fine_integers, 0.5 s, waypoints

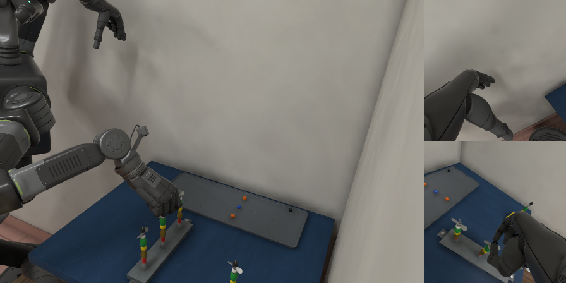R 266 -542 135, 14 11 -98, 60 -80 -1, 1, tips 17 34 106, 19 56 108, 6 44 66, -10 41 60, -22 40 54. L 298 -96 469, 1 10 -99, -85 -52 -6, 96, tips 15 12 123, 21 -106 124, 4 -106 125, -13 -107 122, -28 -104 102. Base. Camera -30 -1172 693, 50 74 -45, 84 -54 6
26556,-54182,13520,-29090,-9712,-2613,119,1749,3401,10644,1882,5596,10842,622,4443,6585,-1029,4112,5968,-2156,4035,5414,29754,-9580,46886,-26594,14848,649,9600,1502,1200,12308,2110,-10566,12424,397,-10619,12530,-1254,-10690,12154,-2814,-10437,10222,0,0,0

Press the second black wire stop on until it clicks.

26563,-54186,13515,-29090,-9713,-2615,721,1746,3133,10590,1782,6254,10826,622,4343,7085,-1029,4012,6368,-2156,4035,5614,29753,-9579,46884,-26601,14853,672,9600,1501,1195,12310,2112,-10563,12425,397,-10616,12531,-1257,-10692,12153,-2816,-10434,10224,5,1,3
